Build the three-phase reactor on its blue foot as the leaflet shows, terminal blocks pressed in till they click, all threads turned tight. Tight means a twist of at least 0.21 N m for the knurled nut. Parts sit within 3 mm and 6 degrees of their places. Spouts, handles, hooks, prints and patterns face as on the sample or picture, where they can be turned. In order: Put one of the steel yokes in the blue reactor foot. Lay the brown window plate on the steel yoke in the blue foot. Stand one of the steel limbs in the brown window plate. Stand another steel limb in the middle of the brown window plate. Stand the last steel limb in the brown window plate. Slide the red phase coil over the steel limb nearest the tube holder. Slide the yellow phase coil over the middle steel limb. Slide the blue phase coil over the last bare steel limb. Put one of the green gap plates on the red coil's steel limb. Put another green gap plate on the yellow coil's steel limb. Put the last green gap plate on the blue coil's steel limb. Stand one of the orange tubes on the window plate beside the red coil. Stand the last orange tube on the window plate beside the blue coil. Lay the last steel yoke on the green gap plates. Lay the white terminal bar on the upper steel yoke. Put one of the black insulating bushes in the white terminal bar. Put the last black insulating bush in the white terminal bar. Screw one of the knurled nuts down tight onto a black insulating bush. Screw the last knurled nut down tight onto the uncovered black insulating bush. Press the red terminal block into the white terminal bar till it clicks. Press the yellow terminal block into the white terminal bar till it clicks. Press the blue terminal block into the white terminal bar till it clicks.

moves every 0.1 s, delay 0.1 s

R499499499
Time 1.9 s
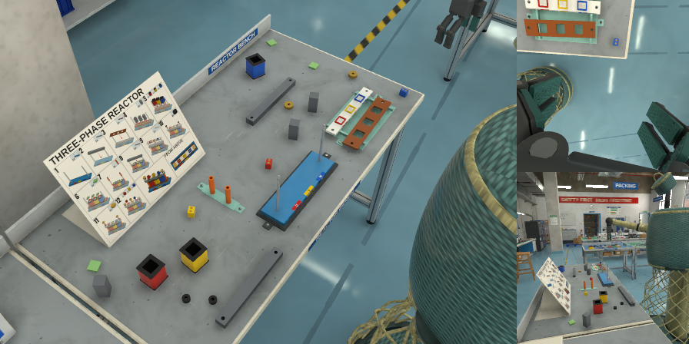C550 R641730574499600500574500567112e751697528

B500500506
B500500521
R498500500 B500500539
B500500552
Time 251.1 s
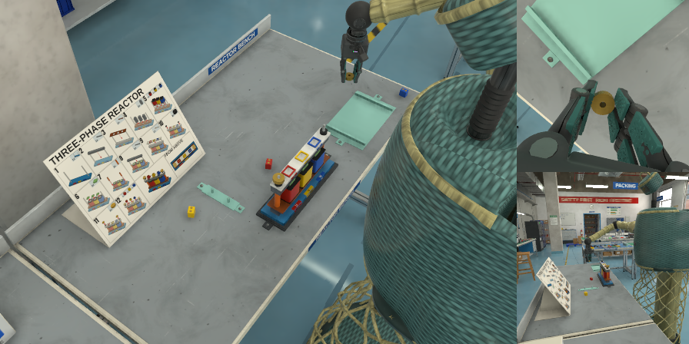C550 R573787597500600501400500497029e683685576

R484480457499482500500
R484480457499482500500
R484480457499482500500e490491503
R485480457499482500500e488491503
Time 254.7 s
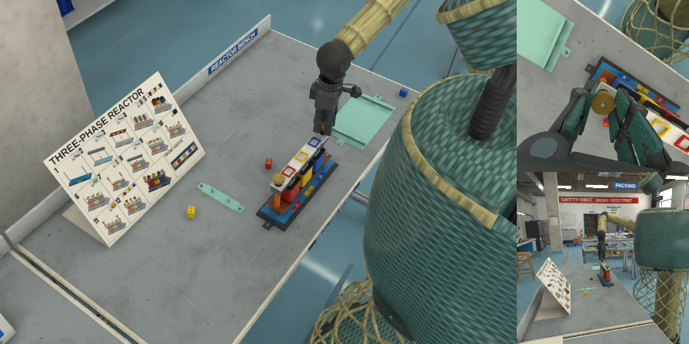C550 R545764517500600500466500406029e634660583

hold
hold
hold
hold
R499500499500516500500
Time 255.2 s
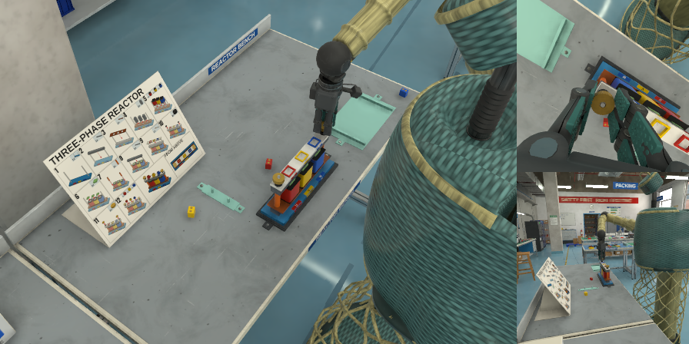C550 R545764517500600500466500406029e634660583

R499500499500533500500e499500500
R499500499500544500500
R500500499500548500500e500500500
R500500499500550500500
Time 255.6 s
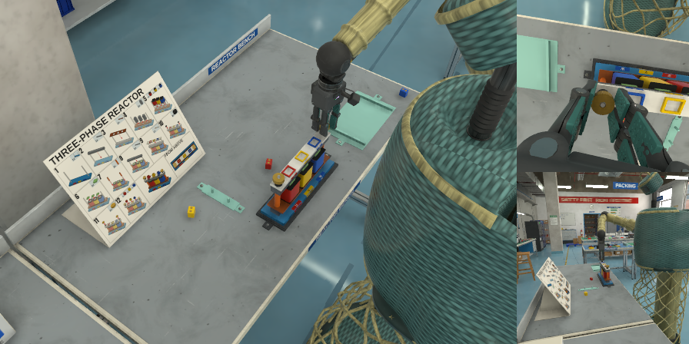C550 R545764517500600500419500441029e633659583

R500500499500551500500e500501500
R500500499500551500500
R500500499500550500500e500501500
R500500499500550500500
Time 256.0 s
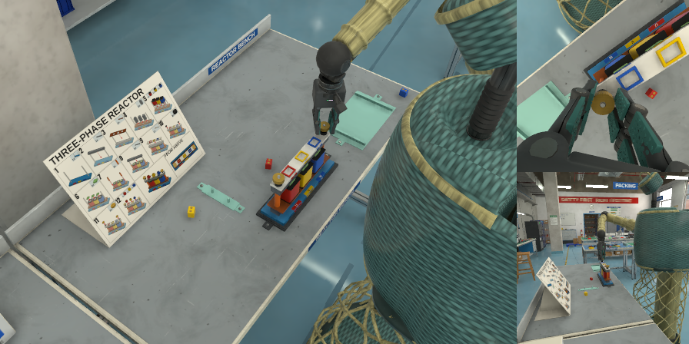C550 R545764517500600500401500513029e633659583

R500500499500550500500e500501500
R500500499500551500500
R500500499500550500500e500501500
R500500499500550500500
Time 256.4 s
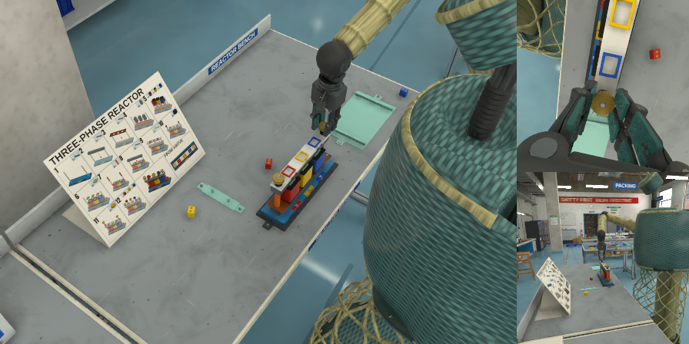C550 R545764517500600500436500577029e633659583

R500500499500551500500e500501500
R500500499500550500500
R500500499500550500500e499501500
R500500499500550500500e499502500
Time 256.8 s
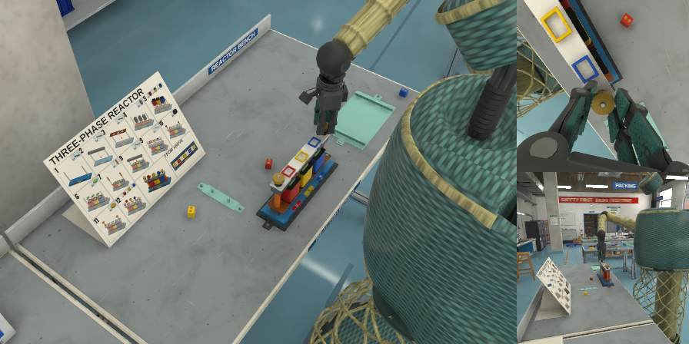C550 R545764517500600500507500600029e633659583

R500500499500550500500
R500500499500551500500e500500500
R500500499500551500500
R500500499500550500500e499501500
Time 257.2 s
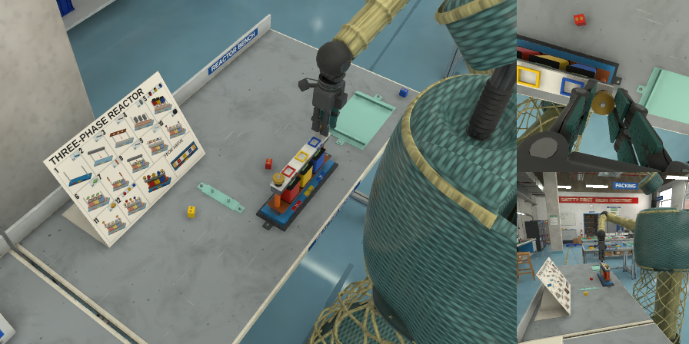C550 R545764517499600500573500568029e633658583

R500500499500550500500
R500500499500550500500e500501500
R500500498500551500500
R500500498500550500500e500502501
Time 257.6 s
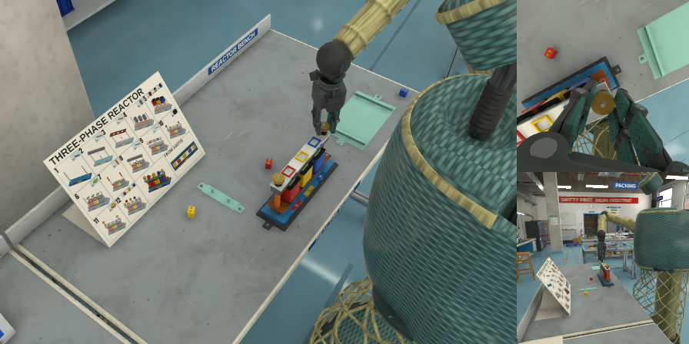C550 R545764517500600501600500499029e633658582

R500500498500542500500
R500500499500531500500
R500500499500517500500
hold
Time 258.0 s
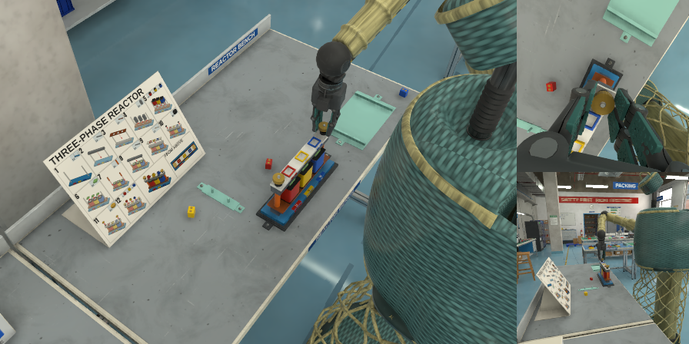C550 R545764517500600501589500454029e633658582

hold
R500500499500500500512
hold
hold
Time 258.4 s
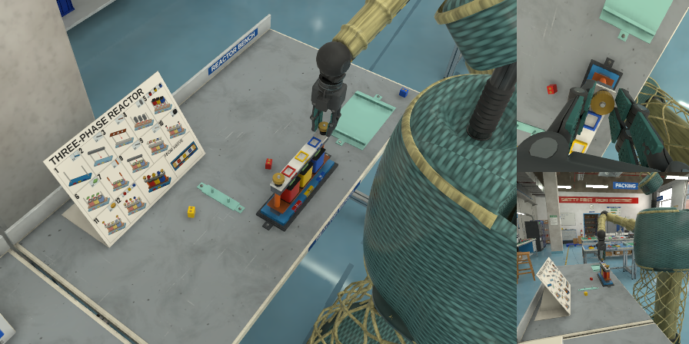C550 R545765516500600501588500453041e633658582

R499499499
R499499499500497500500
R499500500500484500500e501503501
R500500500500468500500
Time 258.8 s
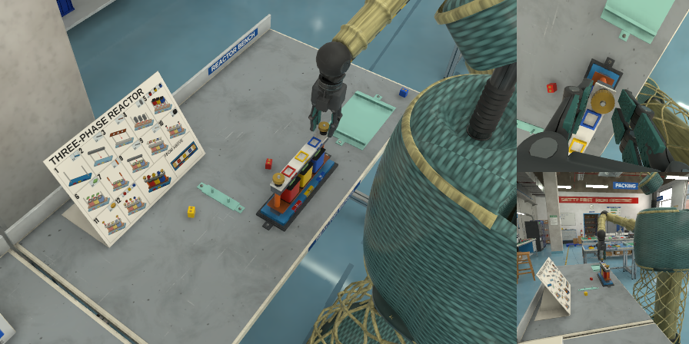C550 R545764516500600501593500462041e633658583

R500500500500457500500e502502501
R500499500500451500500
R500500499500448500500e500501500
R500500499500448500500e500501500
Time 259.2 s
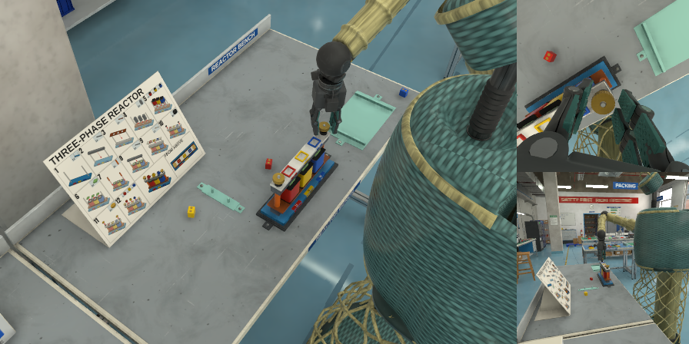C550 R545764516499600500595500531041e633658583

R500500500500448499500e500502501
R500500500500448499500
R500500499500448500500e500501500
R499499499500448500500
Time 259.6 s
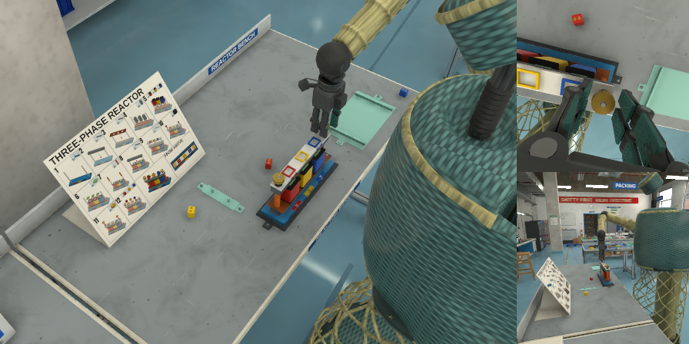C550 R545765516500600500545500589041e633659583

R500499500500448500500e502502501
R500500500500448500500
R500501500500448500500e501502501
R500500500500447500500
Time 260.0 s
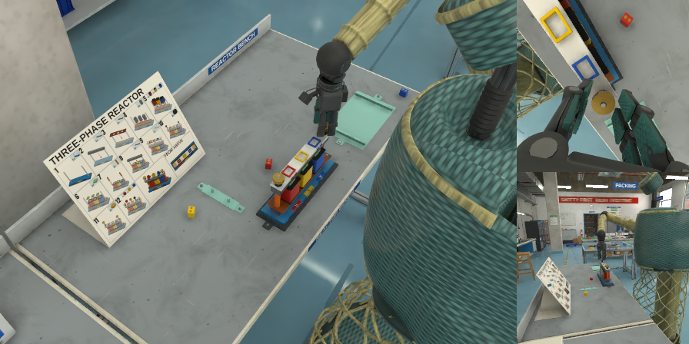C550 R545765516500600500469499595041e633659583

R500500499500448500500e500502500
R500500499500448500500
R500500500500448500500e500502500
R499499500500448500500e501503501
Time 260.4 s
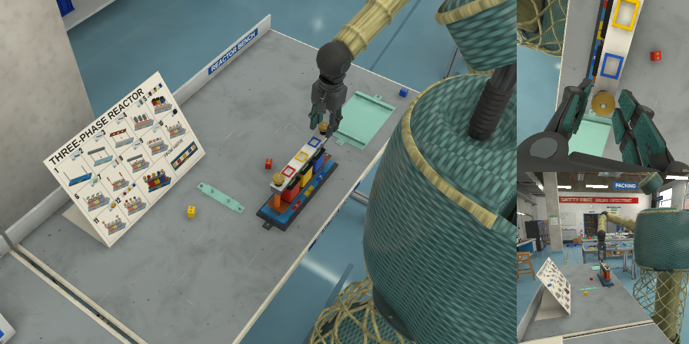C550 R545765516500600500411499546041e633659583

R500499499500448500500
R500500499500448500500e500500500
R500500499500448500500
R500500500500448500500e500502500
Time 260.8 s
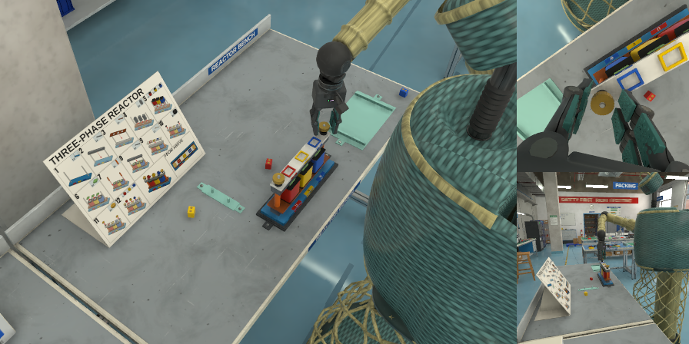C550 R545764516500600500405500470041e633659583

R500500500500447500500
R500500500500448500500e500503500
R499500500500448500500
R500500500500448500500e500502500
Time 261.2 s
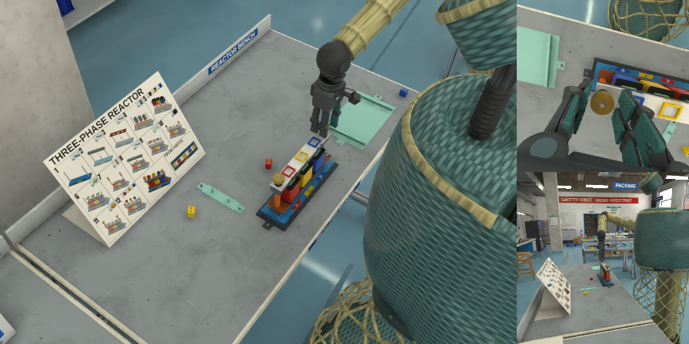C550 R545765516500600500454500411041e633660583

R500499499500448500500
R500500499500450500500e500502500
R500500500500459500500
R500500500500470500500
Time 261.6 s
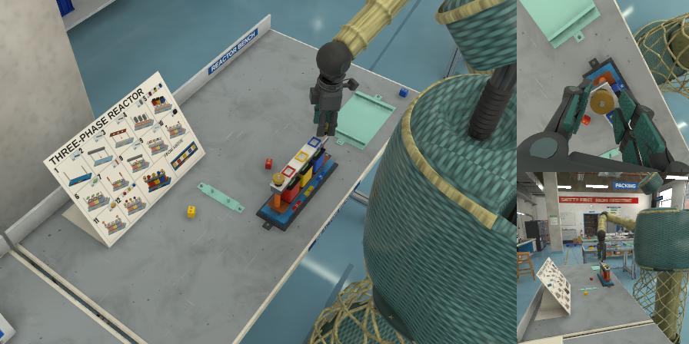C550 R545765516500600500524500403041e634660583

R499499500500484500500
hold
R500500499
R500500499500500500476
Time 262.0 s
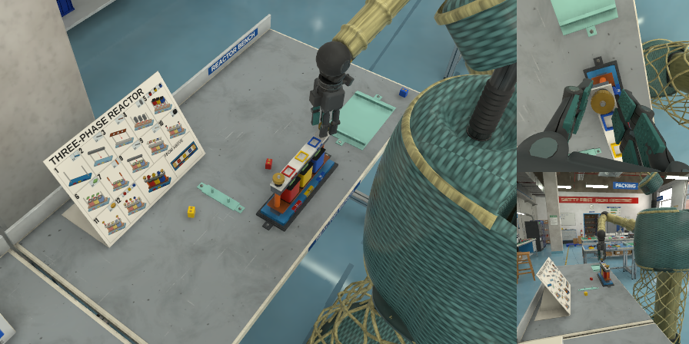C550 R545764516500600500537500407041e633659583

hold
hold
hold
R500500499500503500500e501504501
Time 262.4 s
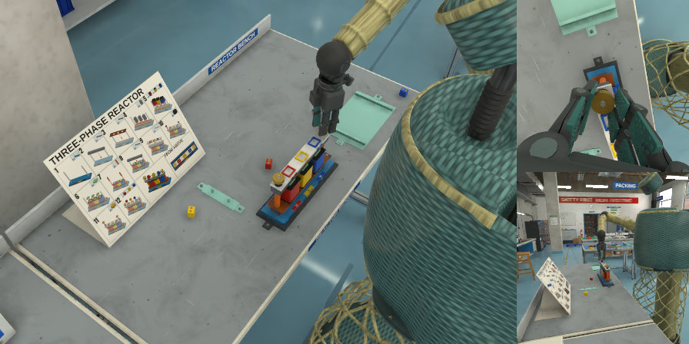C550 R545764516500600500537500407029e633659583

R500500499500516500500e501503501
R500500499500532500500
R500500499500543500500e499500500
R500500499500549500500
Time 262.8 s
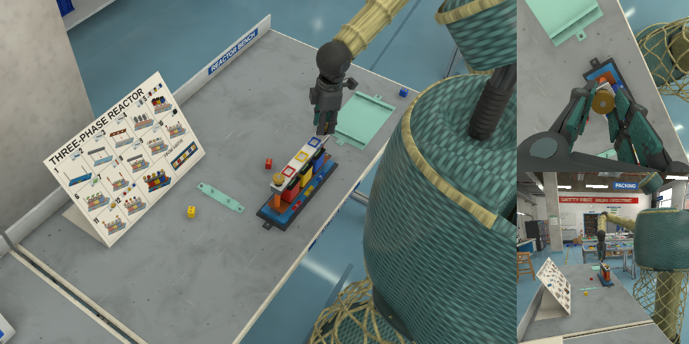C550 R545764516500600500497500400028e633660583

R500500499500552500500e499501500
R500500499500553500500
R500500499500553500500e500501500
R500500499500552500500
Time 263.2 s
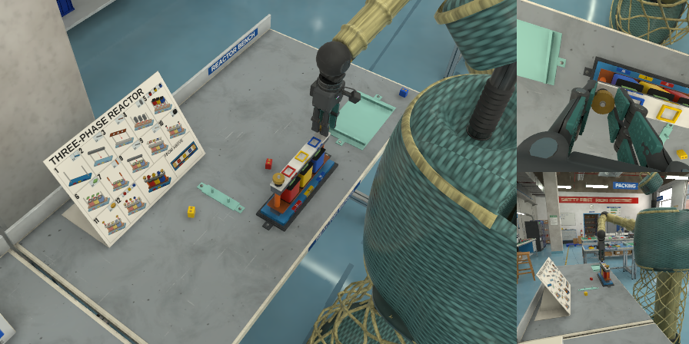C550 R545765517500600500427500431028e633660583

R500500499500552500500e500501500
R500500498500552500500
R500500498500552500500e500502501
R500500498500552500500
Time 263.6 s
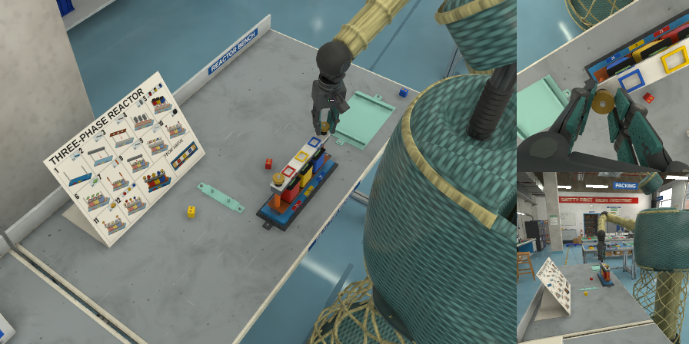C550 R545765517500600501400500503028e633659583

R500500498500552500500e499500500
R500500498500553500500
R500500498500553500500e500501500
R500500498500552500500
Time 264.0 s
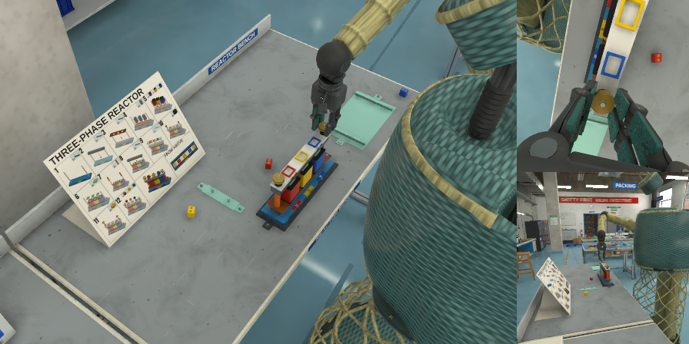C550 R545765517500600501431500573028e633659583

R499500498500552500500e500500501
R499500498500552500500
R499500498500552500500e500501501
R499500498500552500500
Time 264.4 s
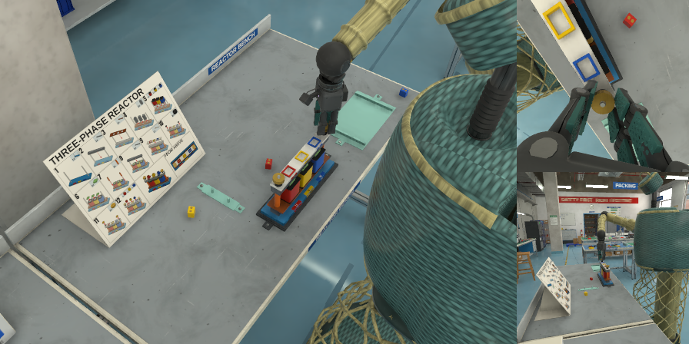C550 R545765517500600500502500600028e633659583

R499500498500553501500e500501500
R499500499500552500500
R499500499500552500500e500501500
R499500499500552500500
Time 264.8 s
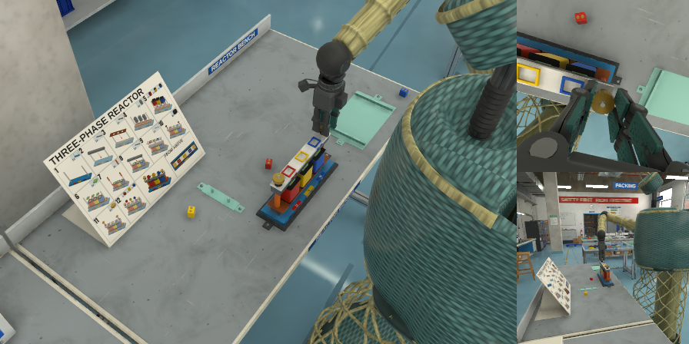C550 R545765517500600500572500569028e633659583

R499500499500552500500e499501500
R499500499501552500500e499502501
R499500499501552500500
R499500499500550500500e499500500
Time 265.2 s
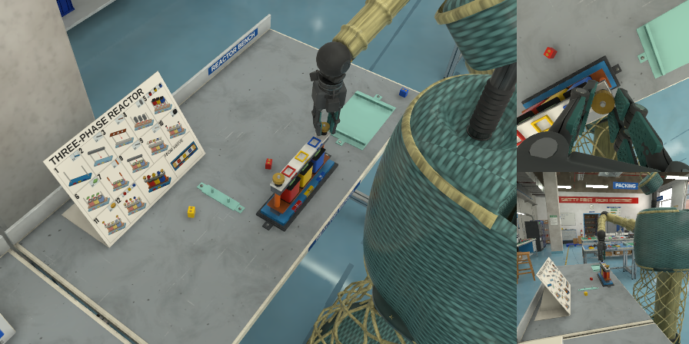C550 R545765516500600500600500498028e633658583

R499500500500542500500
R499500500500530500500
R500500500500516500500
R500500500500506500500
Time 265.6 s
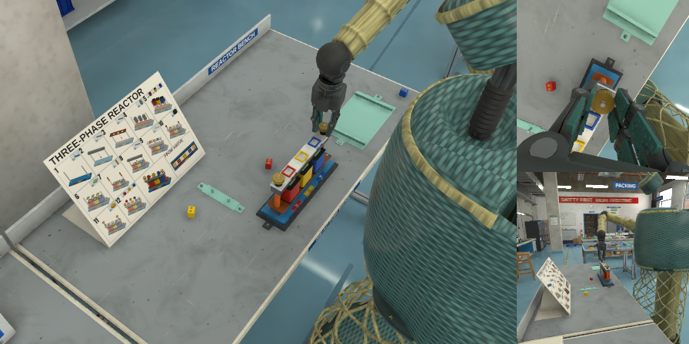C550 R545765516500600500589500454028e633658583

hold
hold
R500500500500500500512
hold
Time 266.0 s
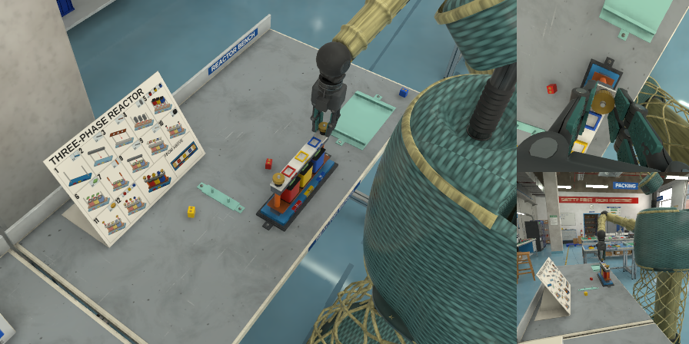C550 R545765516500600500588500453029e633658583

hold
hold
R499499499500497500500e501503501
R499499499500483500500e500503501
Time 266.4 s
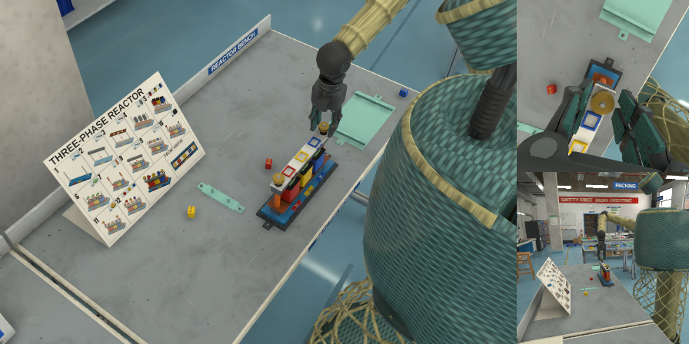C550 R545765516500600500589500454041e633658583

R500500500500468500500
R500500500500457500500e500500500
R500500499500451500500e500502500
R500500499500448500500
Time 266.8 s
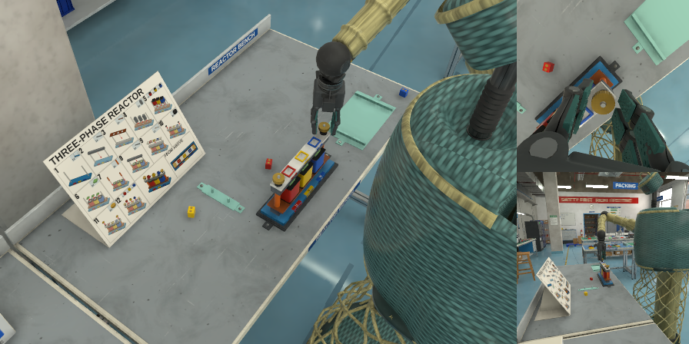C550 R545765516500600500599500511041e633659583

R500500500500447500500e500501500
R500500500500447500500
R500500499500448500500e499502500
R500499499500448500500
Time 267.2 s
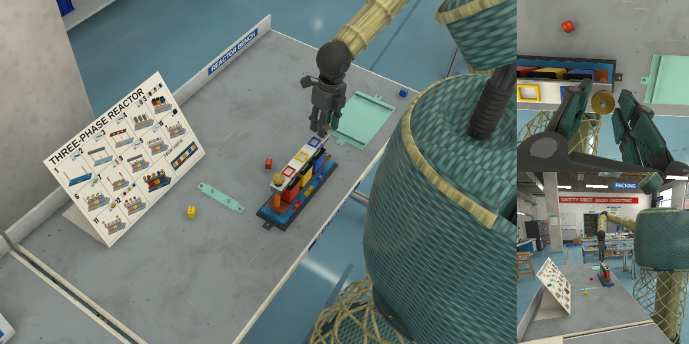C550 R545765516500600500562500579041e633659583

R500500500500448500500e500502500
R499500500500448500500
R499500500500448500500e499501500
R500499499500447500500e501502501
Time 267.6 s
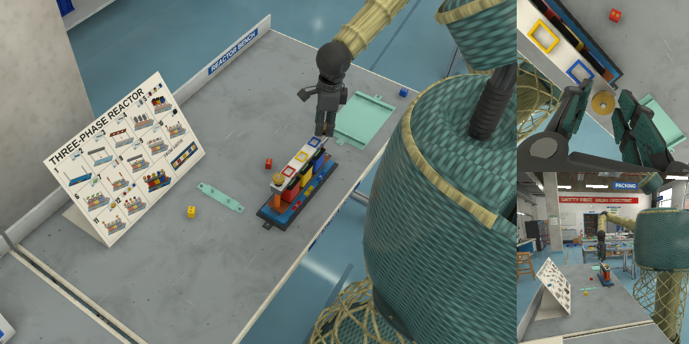C550 R545765516500600500488500599041e633659583

R500500499500448500500
R500500500500448500500e500501500
R500500500500448500500
R500500500500448500500e500502500
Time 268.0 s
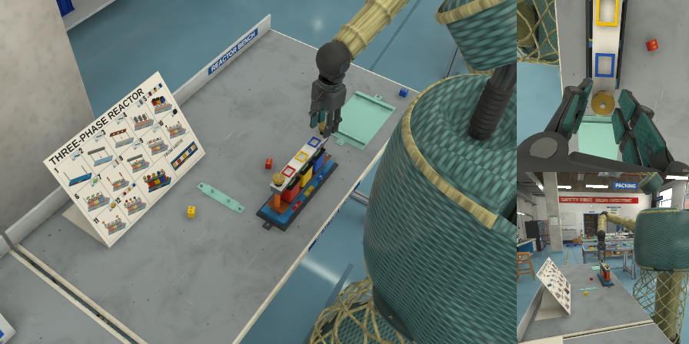C550 R545765516500600500421500562041e633659583

R500500499500448500500
R500500499500448500500e501502501
R500499500500448500500
R500500500500448500500e500501500
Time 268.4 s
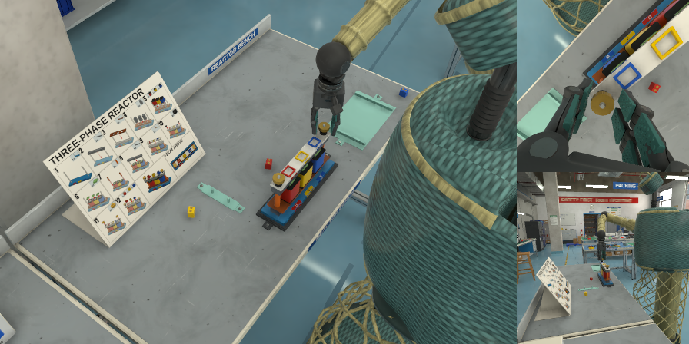C550 R545765516500600500401500489041e633659583

R500500500500447500500
R500500499500448500500e501502501
R499499499500448500500
R500500500500448500500e501502500
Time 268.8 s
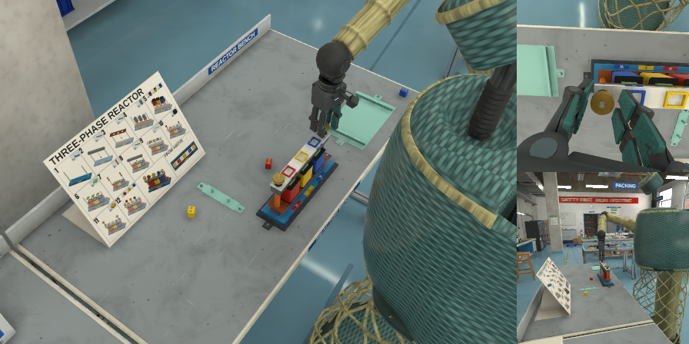C550 R545765516500600500438500422041e633659583

R500500500500448500500
R500500499499448500500e501502500
R500499499500450500500
R500500500500459500500e500501500
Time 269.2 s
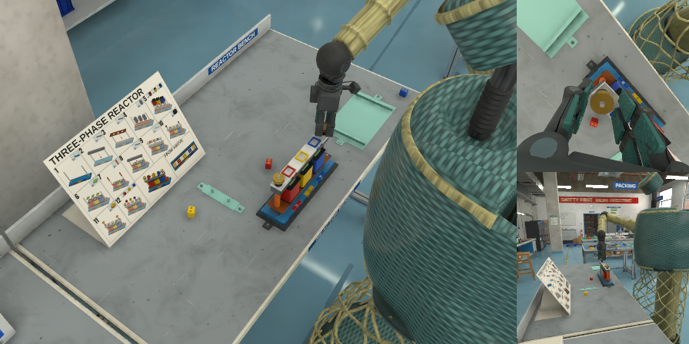C550 R545765516500600500510500401041e633659583

R499500500500470500500
R500500500500483500500
hold
hold
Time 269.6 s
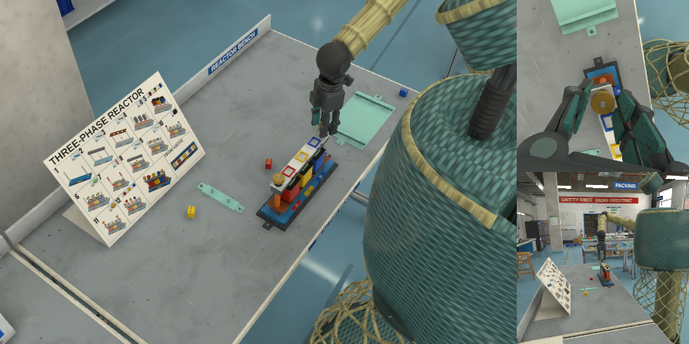C550 R545765517500600500538500408041e633659583

R500500499500501500476
hold
hold
hold
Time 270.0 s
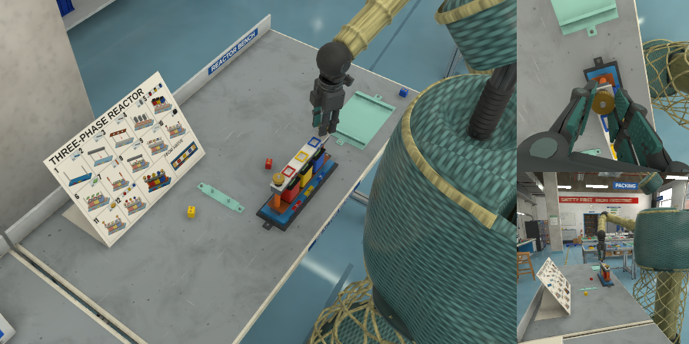C550 R545765517499600500538500407027e633659583

R500500499500502500500
R500500499500516500500e501503501
R500500499500532500500
R500500499500544500500e499501500
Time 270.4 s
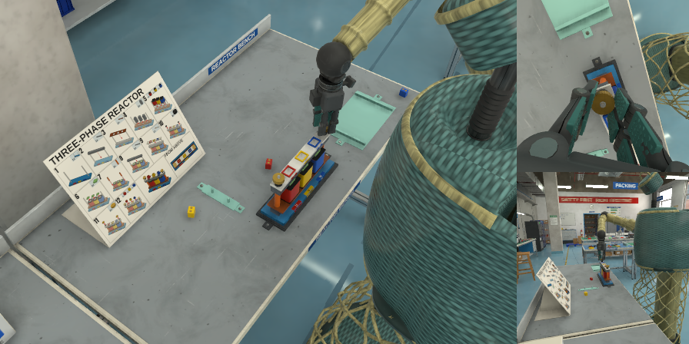C550 R545765517499600500515500401027e633660583

R500500499500550500500
R500500499500552500500e500501500
R500500499500552500500
R500500499500552500500e499501500
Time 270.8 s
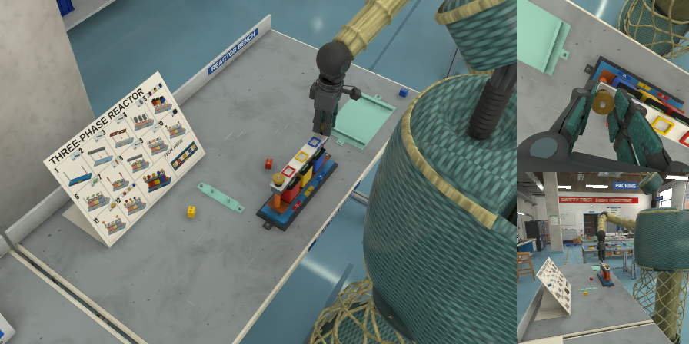C550 R545765517500600500442500418027e633660583

R500500499500552500500
R500500499500552500500e499501500
R500500499500552500500
R500500499500552500500e500501500
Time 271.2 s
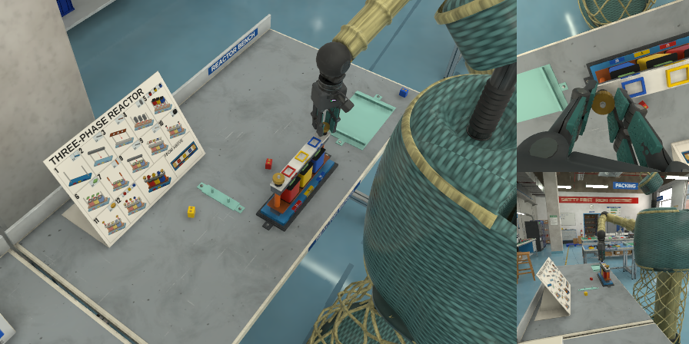C550 R545765517500600500402500483027e633659583

R500500499500552500500
R500500499500553500500e500501500
R500500499500552500500
R500500499500552500500e501501501
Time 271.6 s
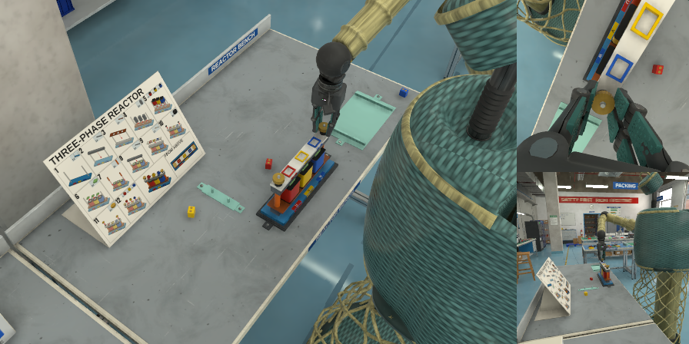C550 R545765517500600500418500557027e633659583

R500500499500552500500
R500500499500553500500e499501500
R499500499500552500500
R499500499500552500500e499501500
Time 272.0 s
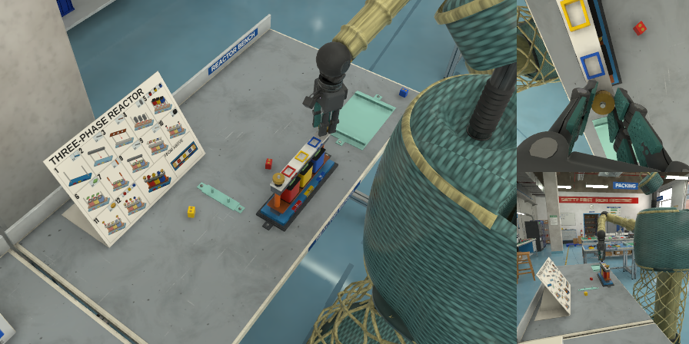C550 R545765517500600500482500598027e633659583

R499500499500553500500e501502501
R500500499500553500500
R500500499500552500500e500501500
R499500499500552500500
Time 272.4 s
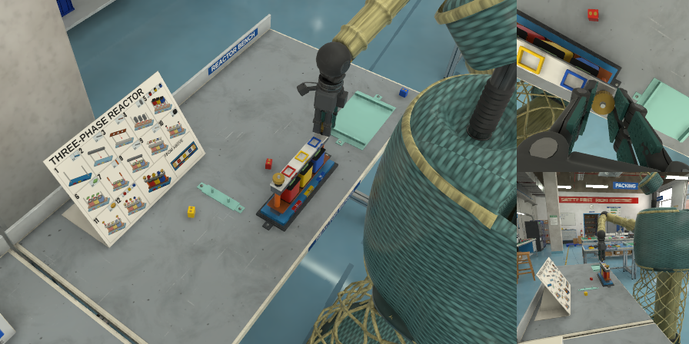C550 R545765517500600500557500582027e633659583

R499500499500552500500e499501500
R499500499500552500500
R499500499500552500500e499501500
R500500499500552500500e499503500
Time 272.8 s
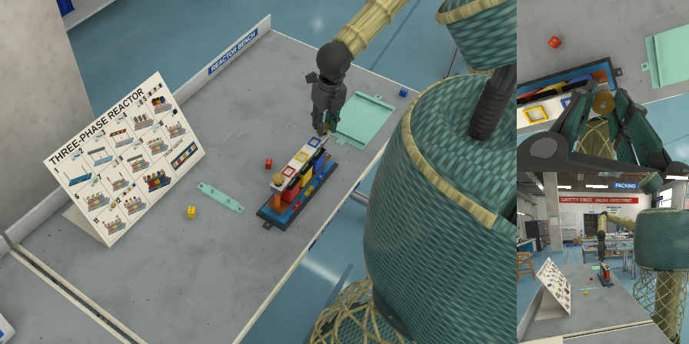C550 R545765517500600500598500518027e633659583

R500500499500551500500
R500500499500542500500e498501499
R500500499500530500500
R499500499500516500500
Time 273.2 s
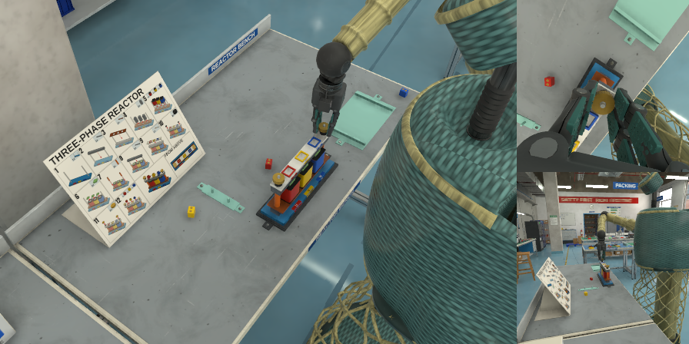C550 R545765517499600500591501458027e633659583

hold
R500500499500501500500
hold
hold
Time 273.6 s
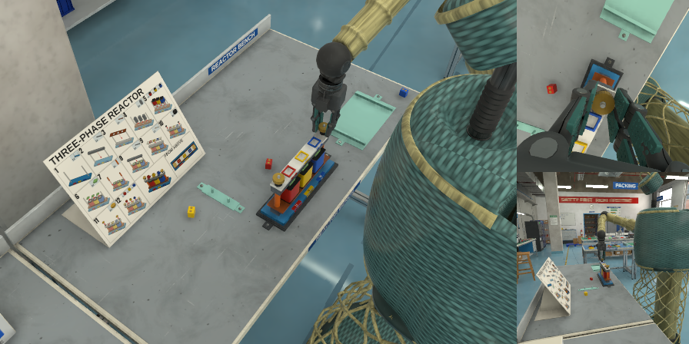C550 R545765517499600500588501453027e633659583

R500500499500499500513
hold
hold
hold
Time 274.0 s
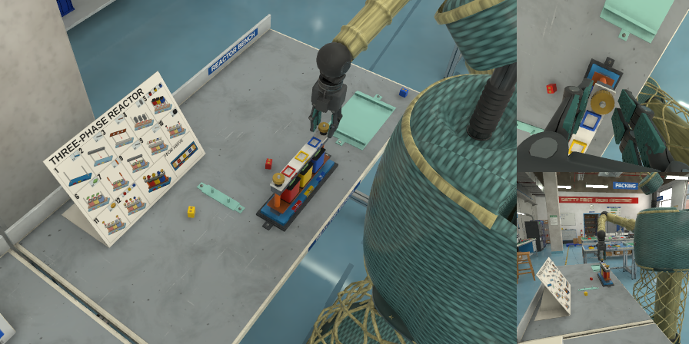C550 R545765516499600500589501454040e633659583

R499499500500498500500
R499499500500484500500e500501500
R500500499500468500500
R500500499500457500500e500501500
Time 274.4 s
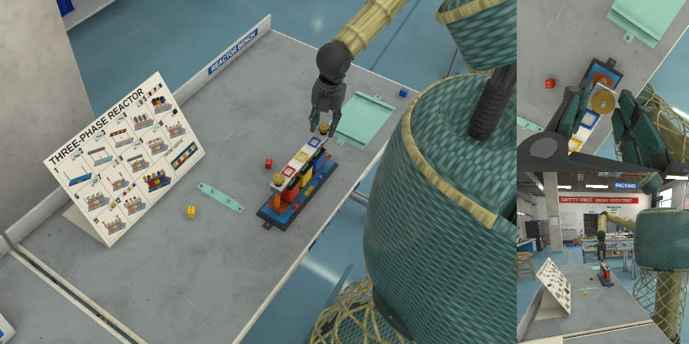C550 R545765516500600500597500476040e633659583

R500499500500451500500e500503500
R500500500500448500500
R500500500500447500500e500500500
R500500499500447500500
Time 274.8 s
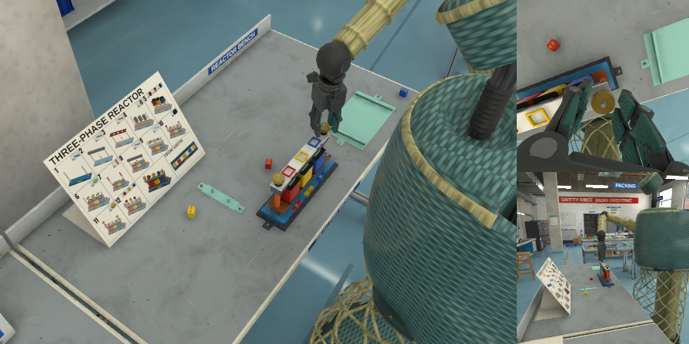C550 R545765516500600500587500550040e633659583

R500500500500448500500e500502500
R499500500500448500500
R499500500500448500500e499501500
R500499499500448500500e500502500
